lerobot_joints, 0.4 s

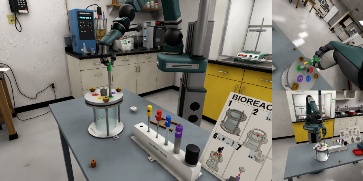R joints -51 14 118 8 0, 377 422 347, 3 3 -100, 62 78 4, 10, tips 16 35 124, 24 60 125, 7 60 126. Torso joints 738. Base. Camera 206 1105 478, 7 -93 -35, -100 -8 1
{"j1.pos": -51.4, "j2.pos": 14.2, "j3.pos": 118.2, "j4.pos": 8.2, "j5.pos": -0.4, "grip.pos": 11, "thumb_x.pos": 15.9, "thumb_y.pos": 34.9, "thumb_z.pos": 124.4, "index_x.pos": 23.8, "index_y.pos": 60.3, "index_z.pos": 124.7, "middle_x.pos": 6.7, "middle_y.pos": 60.0, "middle_z.pos": 125.6, "t1.pos": 737.9, "forward.pos": 0.0, "left.pos": 0.0, "turn_left.pos": 0.0}

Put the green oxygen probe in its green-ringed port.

{"j1.pos": -51.5, "j2.pos": 20.3, "j3.pos": 119.1, "j4.pos": 2.1, "j5.pos": -0.7, "grip.pos": 0, "thumb_x.pos": 16.9, "thumb_y.pos": 52.8, "thumb_z.pos": 118.4, "index_x.pos": 22.3, "index_y.pos": 52.5, "index_z.pos": 122.0, "middle_x.pos": 6.0, "middle_y.pos": 50.2, "middle_z.pos": 121.6, "t1.pos": 737.3, "forward.pos": 0.0, "left.pos": 0.0, "turn_left.pos": 0.0}
